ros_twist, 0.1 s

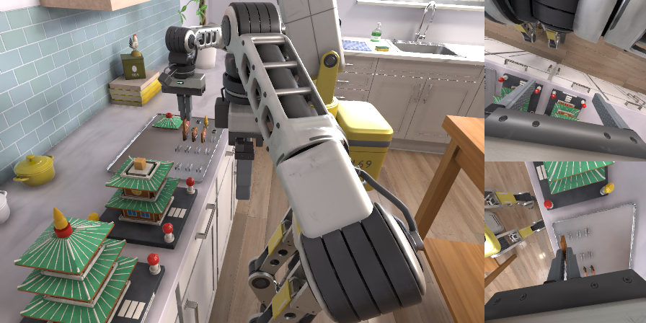R 368 -147 1128, -1 0 -100, 99 -13 -1, 6. L 200 259 1233, 0 0 -100, 0 100 0, 110. Base. Camera 206 669 1516, -1 -84 -55, -100 -2 4

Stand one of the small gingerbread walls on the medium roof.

right_twist: {linear: {x: 0.059, y: 0.267, z: 0.088}, angular: {x: -0.01, y: -0.02, z: -0.01}}
right_gripper: {position: 0.007}
left_twist: {linear: {x: 0.000, y: 0.000, z: 0.000}, angular: {x: 0.00, y: 0.00, z: 0.00}}
left_gripper: {position: 0.110}
cmd_vel: {linear: {x: 0.000, y: 0.000}, angular: {z: 0.00}}
